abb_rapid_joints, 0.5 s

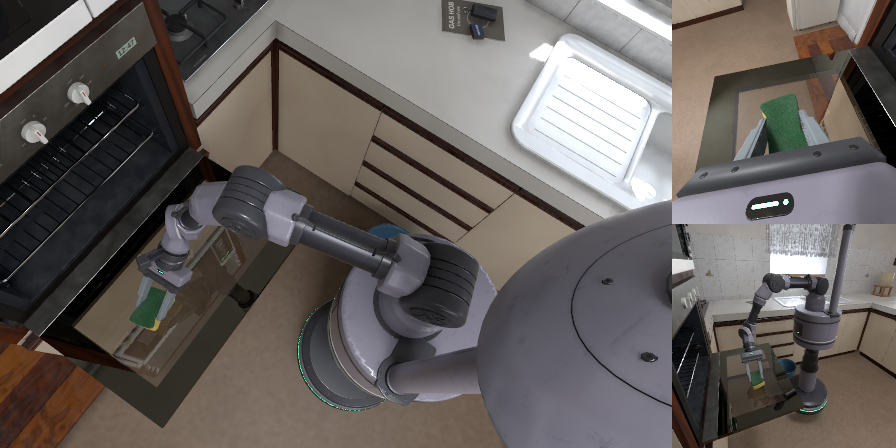R joints -12 79 74 59 55 23, 531 291 812, -3 71 -71, 100 3 0, 51. Torso joints 232. Camera 163 286 1939, 9 -37 -93, -84 -53 13
MoveAbsJ [-11.8,79.0,74.4,58.9,54.5,23.1], vmax, fine, tool0;
g_MoveTo 51.3;
Set_torso [232.0];

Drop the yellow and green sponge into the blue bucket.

MoveAbsJ [-11.0,78.0,77.5,61.6,53.6,20.7], vmax, fine, tool0;
g_MoveTo 49.5;
